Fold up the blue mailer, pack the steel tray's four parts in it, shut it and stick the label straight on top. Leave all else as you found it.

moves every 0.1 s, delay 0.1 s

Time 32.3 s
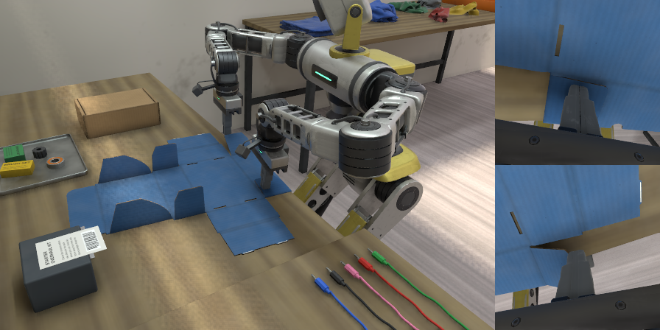C531 R486640536500600501460499592000e474586606 L513649477494599512460487590000e551584407

R509492478
R511498473497499499500 L499504501
R512503471496499498500 L499503501
R512509471494500497500e493502478
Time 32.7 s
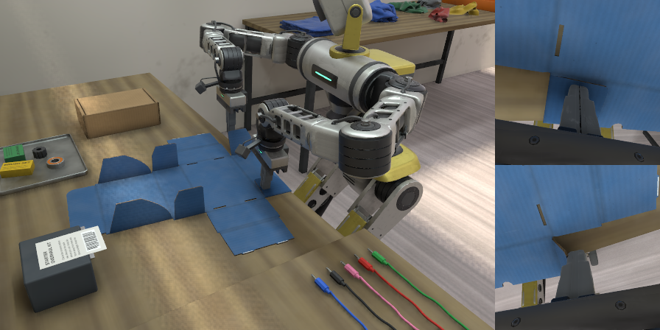C531 R490638527500600499459501591000e470586596 L513649477494599513460486590000e551584407

R512515472493500497500e494508483 L499502500
R509520477493500497500e497514487 L500496498
R507523482494500497500e498516493 L502489493
R505521490496500499500 L507482483498500499500
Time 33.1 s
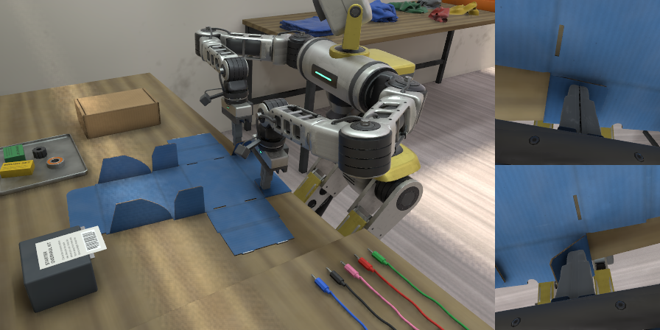C531 R495644516505599490459511591000e468590590 L513648476495599513460486590000e552583407

R503516495498500500500 L512480475497500498500
R501509498 L518478474496500498500
R500504499 L522476479495500498519
R500502500 L524473496494500497500
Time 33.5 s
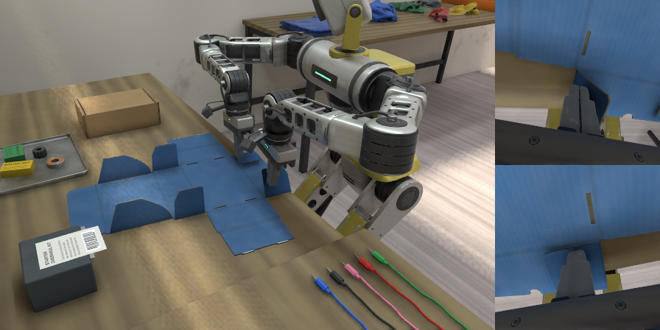C531 R496650514505599487459514590000e468593589 L519639466497600508459491591000e563578402

R500501500 L522474512494500497539
R499495503 L516483520495500498500
R497487508501500500500 L509493520497500499500
R492481518504500502500 L504498513
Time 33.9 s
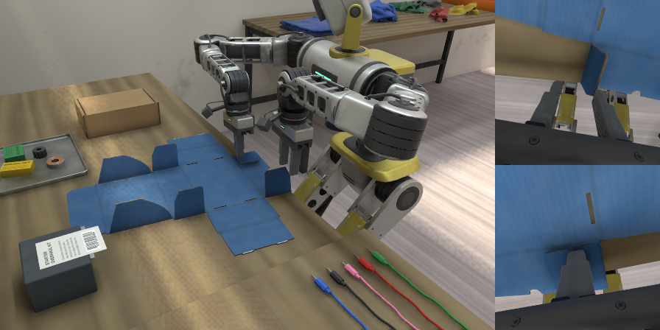C531 R495648515506599487459514590000e468592590 L527630471500600500459499591040e557572406

R487481526508500503500 L501500505500500499500
R477487522
R470493510500500500500
R474498487493500497500
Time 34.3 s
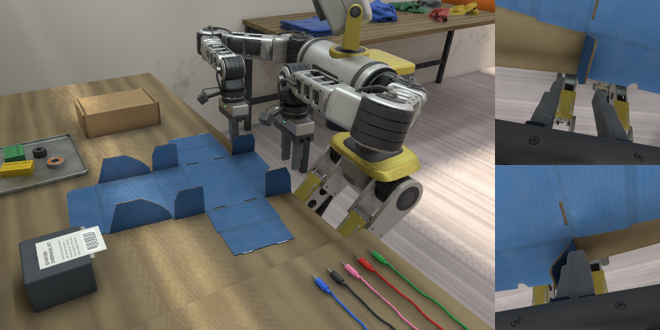C531 R488642523503600494459507591000e471588598 L528630473501600500459500591040e555571407

R483500465488500495500
R495502453485500494500e494507482
R505502449485500494500 Le501496501
R510502448485500494500
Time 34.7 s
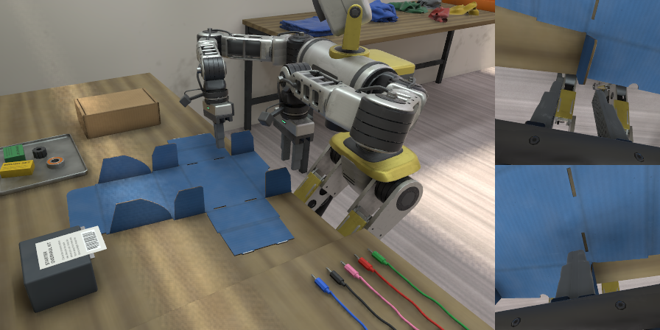C531 R483642509510597477460525588000e469591591 L528631473501600500459500591040e556571407

R511502448484500494500
R511504448484500493500
R511503448485500493500
R511504448485500494500
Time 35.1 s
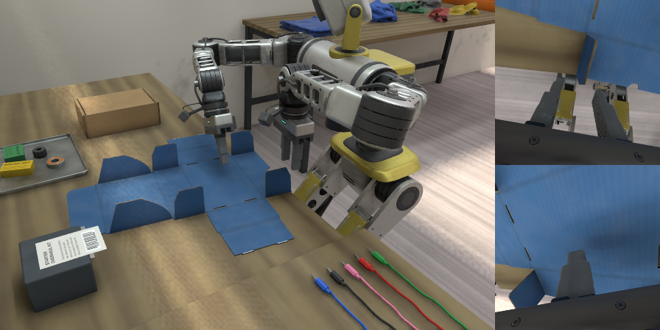C531 R487643487520588457464547580000e467598580 L528630473501600500459500591040e556570407

R511507452486500495500
R509514466491500497500
R506519481
R503519492
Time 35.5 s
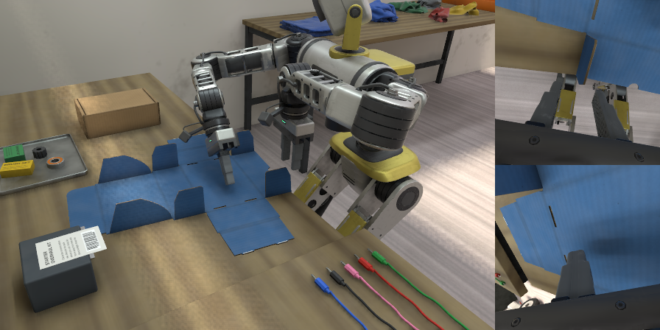C531 R491647470525579444467561572000e468606571 L528630473501600500459500591040e556570407

R502515497
R500511500
hold
hold
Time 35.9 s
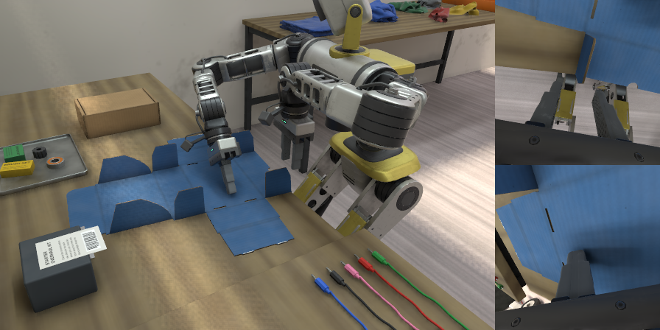C531 R492650468525578443467562571000e469607571 L528630474500600500459500591040e556570407

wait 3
L499500499
L498500499
hold
hold
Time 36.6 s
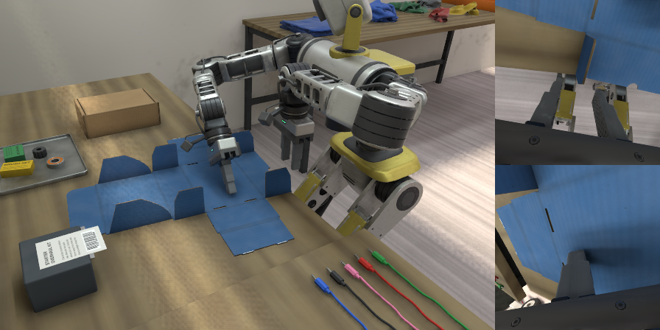C531 R492650468525578443467562571000e469607571 L527630473500600500459500591040e556570407

hold
L500509498500500500495
L500518496500500500492
L500522496500500500492
L500521497500500500492
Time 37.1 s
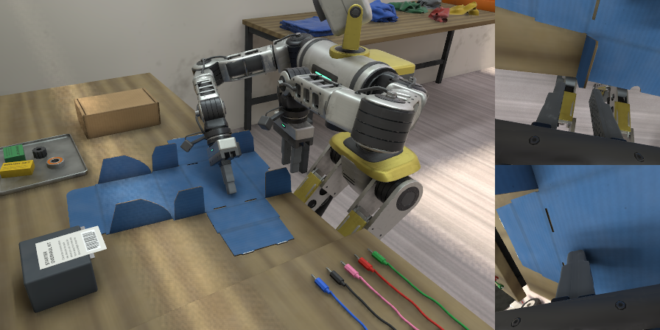C531 R492650468525578443467562571000e469607571 L527635473500600500459500591028e555574406

L500513498500500500492
L500505499500500500494
hold
L499500500500500500492
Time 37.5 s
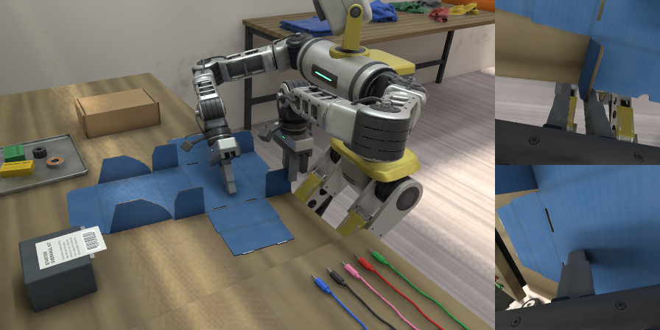C531 R492650468525578443467562571000e469607571 L528640472500600500459500591018e555576406

hold
L499500500500500500496
hold
L500500499500500500497
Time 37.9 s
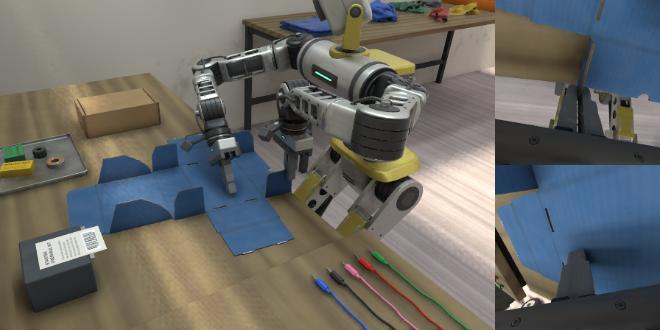C531 R492650468525578443467562571000e469607571 L528639472500600500459500591004e555575406

hold
L500500498
L498497497
L495493496499500501500
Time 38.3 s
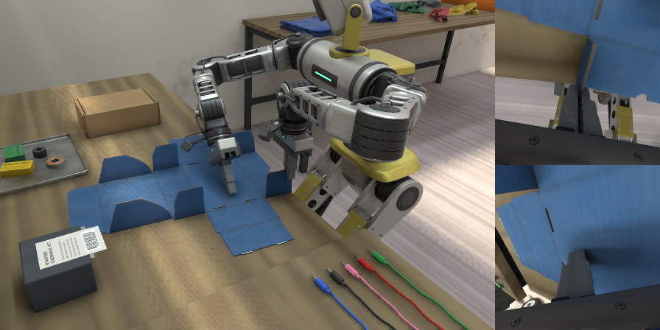C531 R492650468525578443467563571000e469607571 L527639472500600500459500591002e555576406

L490489495498500503500
R500510502502500500500 L486488494497500506500
L482487493497499507500
L478487492497499508500
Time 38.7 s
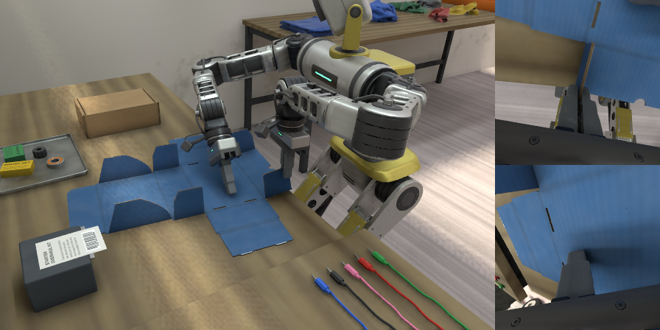C531 R492650468525578442468563571000e469607571 L524636470497600498460500592003e556574406

L474490490496499509500
L471493489496499509500
L470498487496499509500
L469503487497498509500e498499502
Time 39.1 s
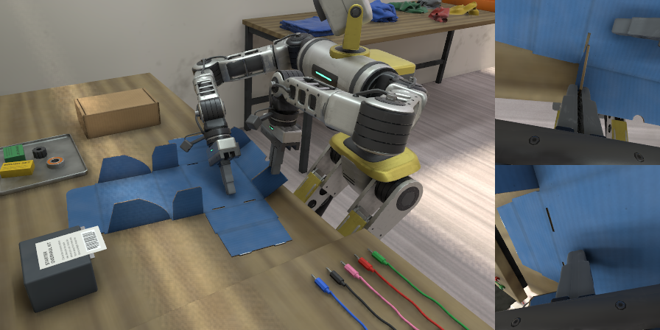C531 R492650468525578442467563571000e469607571 L515632467488599494460501592003e556572407

L470508487497498509500
L472512488496499508500
L475516489496499508500
L478518491496499508500
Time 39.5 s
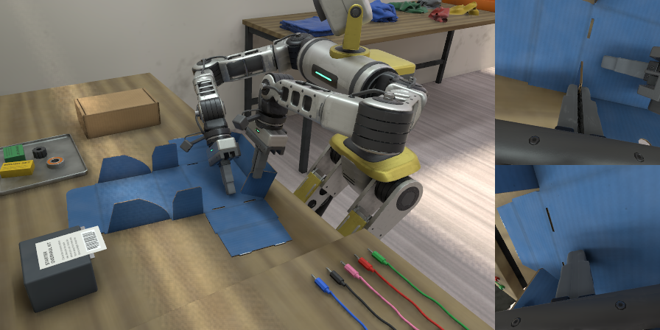C531 R492650468525578442467563570000e469607571 L504634462478597490460500592003e555574407

L485518493497499506500
R502509503 L491516496498500505500
R501501506506499499500 L497512499
R497490511510499499500 L500509500
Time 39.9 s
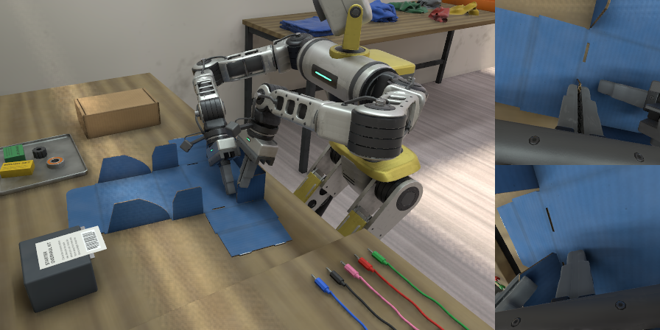C531 R492650468525578442468563571000e469607571 L498638459469594486459500591003e554576407

R488478517514498499500
R478467520515498499500
R467471523517497499500
R459478525517497499500e498474494
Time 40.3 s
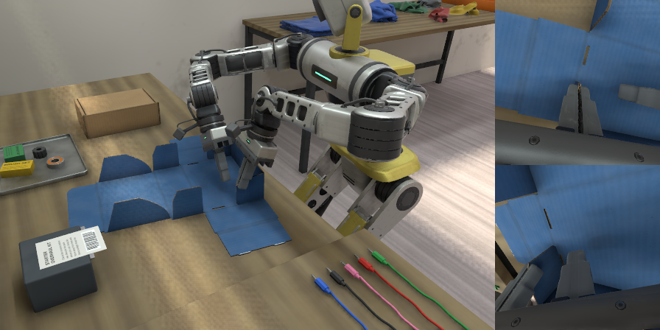C531 R485640475527587460466548581000e467597569 L498638459469594486459500591002e554576407

R456481525517497499500e499476490
R455483525517498499510e500478486
R453487525517498499509e502482481
R452491525517497499521e503483474
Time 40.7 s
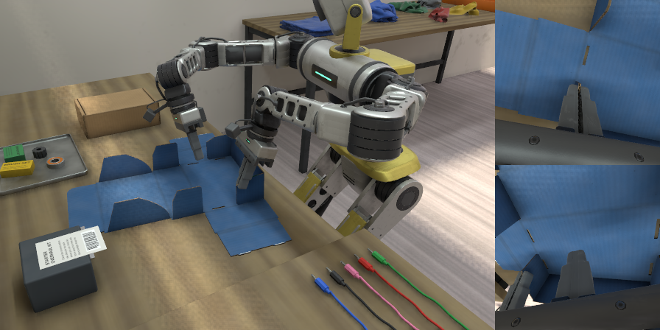C531 R466632486530594483464527589009e467587563 L498638459469594486459500591002e554576407

R453497524517497499500
R455500523516497499514
R462503519514498500500
R472503514510499501500
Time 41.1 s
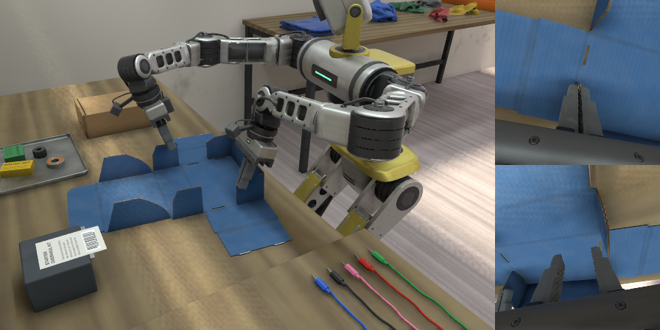C531 R447630496532594507460507591036e471583549 L497638459469594486459500591002e554576407

R484502508506499501500
hold
hold
hold
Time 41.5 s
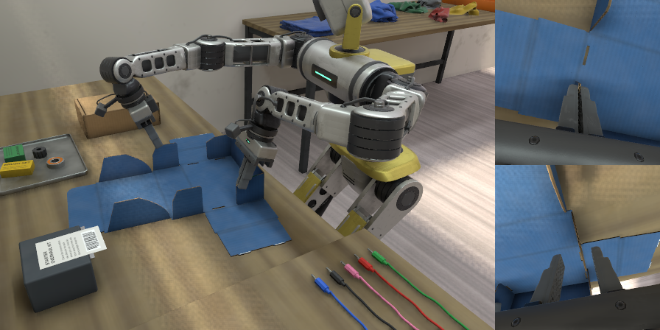C531 R441630498532594514459500591036e473583544 L497638459469594486459500591002e554576407

hold
hold
R499502500
hold
hold
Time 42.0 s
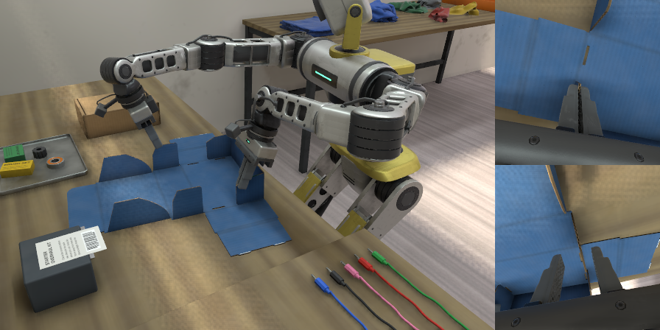C531 R441631498531594514459500591036e473583544 L497638459469594486459500591002e554576407

hold
R501507500500501500497
R502514502500501500491
R503521504500502500500
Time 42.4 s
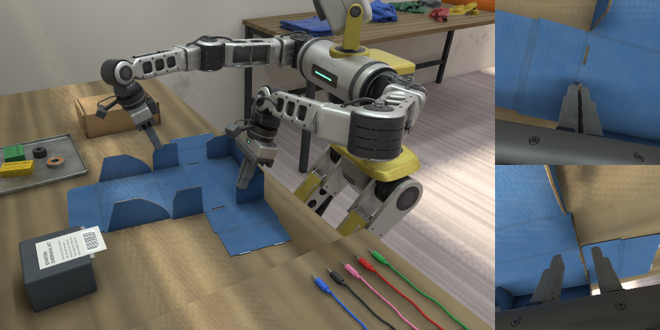C531 R441634499531594514460500592027e472585545 L497638459469594486459500591002e554576407

R504524504500502500491
R505522503
R504516502
R502509501
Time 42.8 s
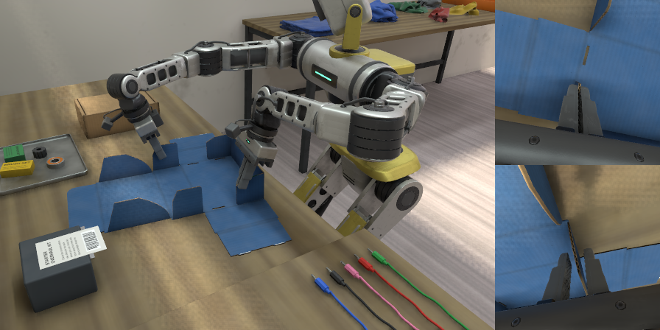C531 R443642500531594513461500592018e470590550 L497638459469594486459500591002e554576407

hold
hold
R500500500500500500482
hold
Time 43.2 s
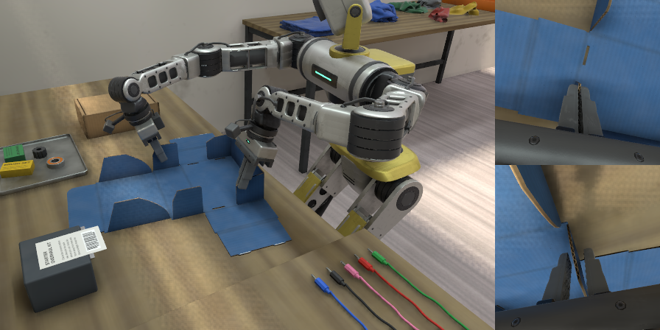C531 R443643500531594513461500592005e470590551 L497638459469594486459500591002e554576407

hold
hold
hold
R500499501499500506500
R502496501497500512500e492491530
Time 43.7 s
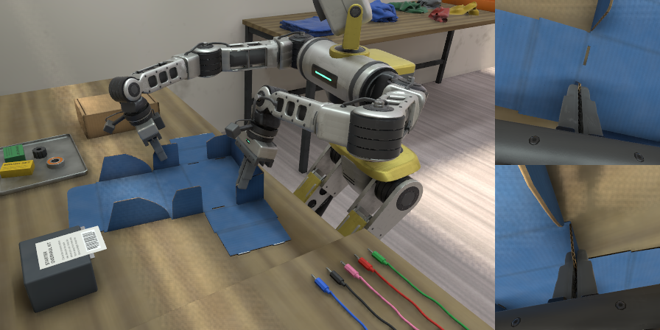C531 R444643500531594512462501592002e469590553 L497638459469594486459500591002e553576407

R504495502494500515500e493488538
R505494502494500517500
R506495503493500517500
R506495503493500518500
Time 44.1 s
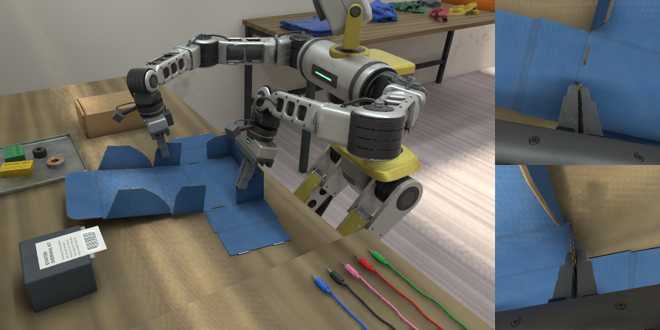C531 R446641501509599504462499593002e467585567 L497638459469594487459500591002e554576407

R506496503493499517500
R507496502493499517500
R507497502493500517500
R508498503493500518500
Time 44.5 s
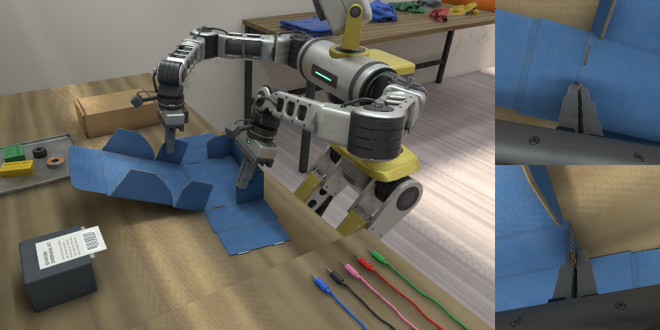C531 R449639502485599494462500593002e467584578 L497638459469594486459500591002e554576407

R508499503493499517500
R508500503494499517500
R508502503494499517500e502498511
R508503503494500516500
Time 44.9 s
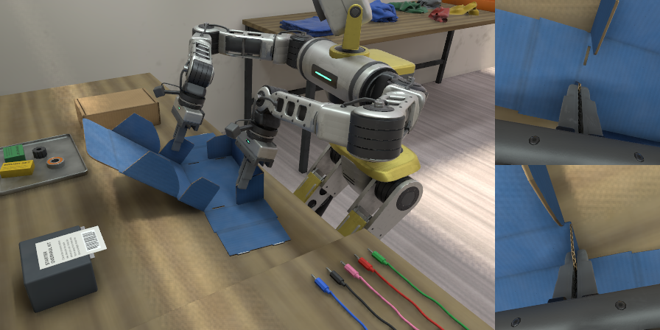C531 R452637504460590483462500593002e468583585 L497638459469594486459500591002e554576407

R508505503494500516500
R508506503494500516500
R508508503494499516500
R508509503495499514500
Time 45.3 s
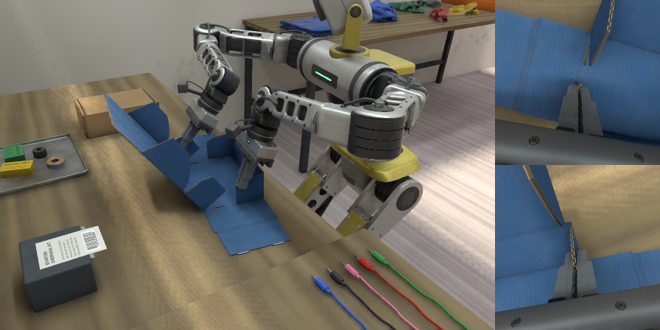C531 R455637505438574474462500593002e468585587 L497638459469594486459500591002e554576407

R509513503498500507500
R510516504
R512520504503499493500
R512524505505499489500
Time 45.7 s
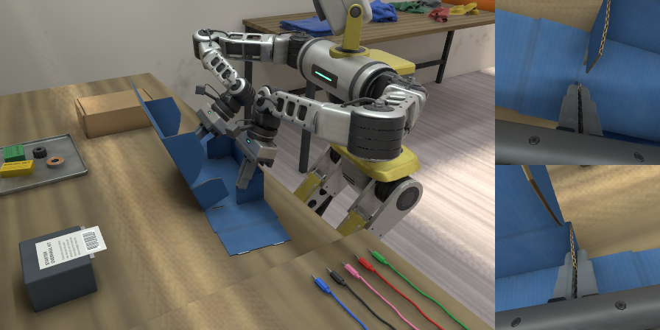C531 R459638506429564471462500593003e468589586 L497638459469594486459500591002e554576407

R511525504505499486500e500501502
R509525503505500486500
R506523502504500490500
R503521501 L502507500500500499522
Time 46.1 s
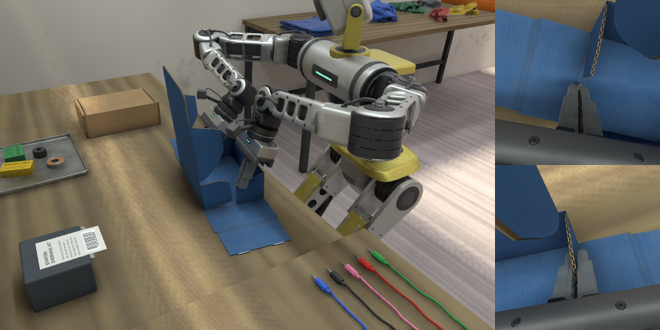C531 R463643508437573474462500593003e468589586 L498638459469594486459500591002e554576407

R500517500
hold
R499515500 L499502501
L499500501
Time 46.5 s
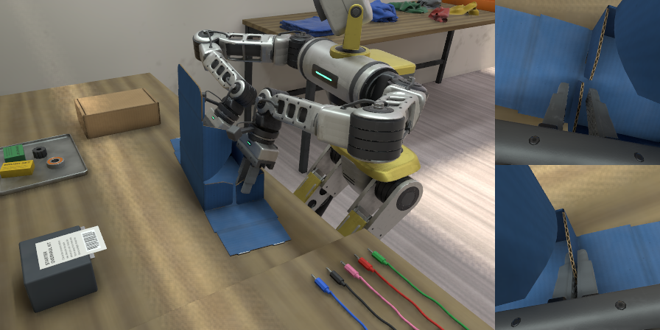C531 R463644508438575475462500593002e468589586 L498640459469594486459500591024e553576407

L501492500
L504482500500500500497
L508473494500500498500
L511469485501501496492
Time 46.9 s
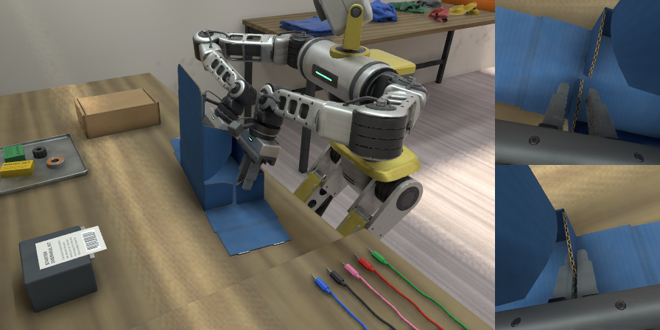C531 R463644508438575475462500593002e468589586 L500634459469594486459500591021e556573406

L512480470503501493500
L511496457504501490495e538505485
R499515500502499497500 L509508450505500488500e536509487
L507513450505500488500
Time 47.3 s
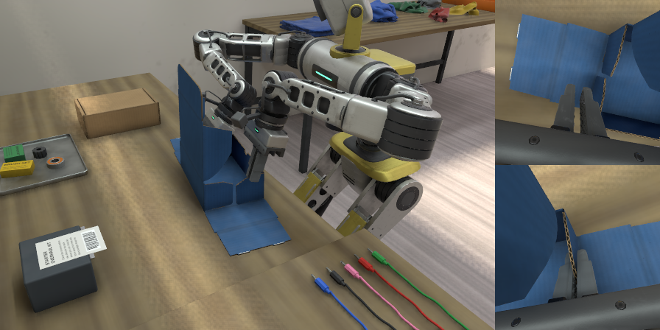C531 R463644508438575475462500593002e468589586 L505628446479597491460500592008e571574401

L506517451504501489500
L505521453504501489492
L505526456503501490500
L505530461502501493500
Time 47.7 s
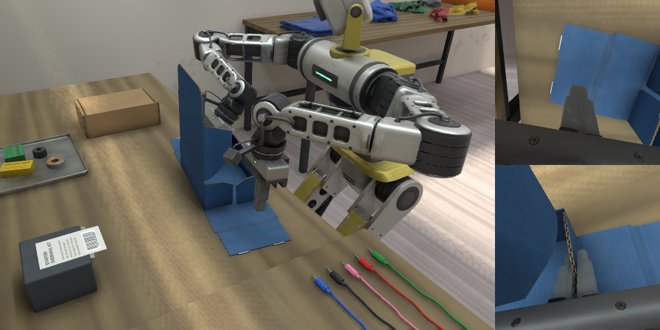C531 R463644508438575475462500593002e468589586 L509635425495600498461500592000e578580399

L505531472501501496500
L504530484
L501526493e500505500
L499520498
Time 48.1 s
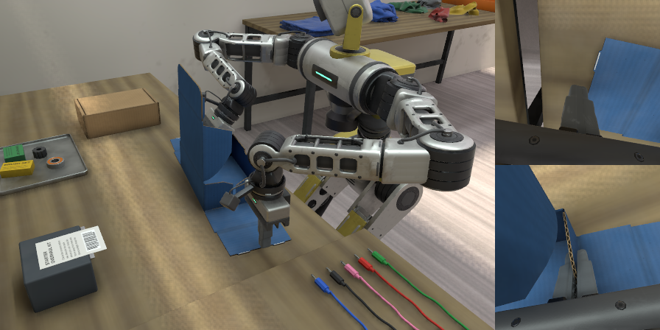C531 R463644508438575475462500593002e468589586 L511648415501600500462500592000e580584398

L498511500
L499504501
hold
hold
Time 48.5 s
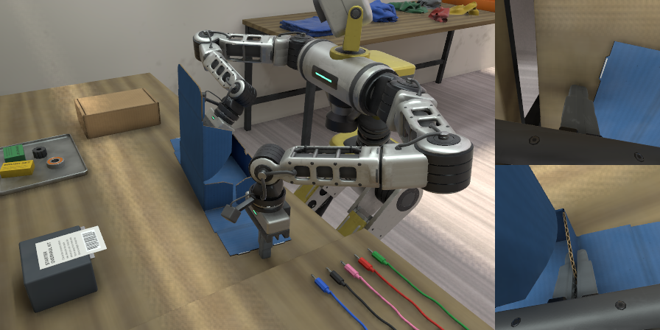C531 R463644508438575475462500593002e468589586 L511651415500600500462501592000e580584398

L497502505
L495502509
L495502511
L496502509
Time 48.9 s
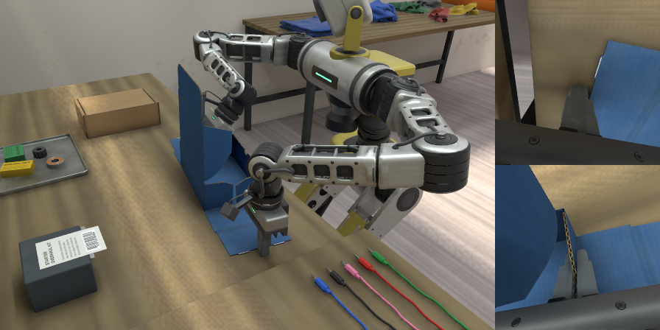C531 R463644508438575475462500593002e468589586 L510651417500600499462501592000e578584398

L497502506
L497501504
L497495505
L497489506
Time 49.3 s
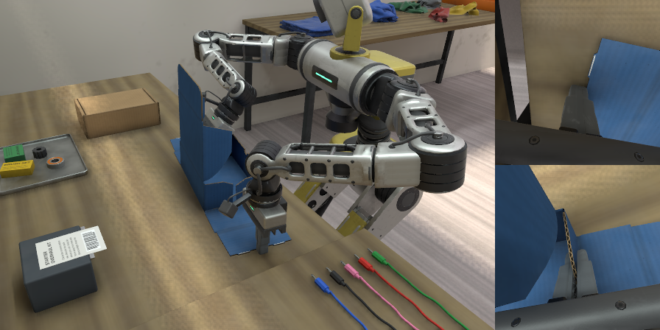C531 R463644508438575475462500593002e468589586 L510651418501600499462502592000e577584398

L496483508
L495481510
L493479514
L491478518
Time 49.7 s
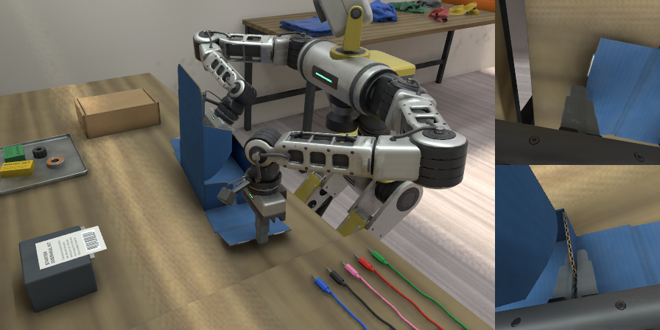C531 R463644508438575475462500593002e468589586 L509643420501600498462502592000e576582399

L488479526
L485483533e481488505
L483491540
L483499539
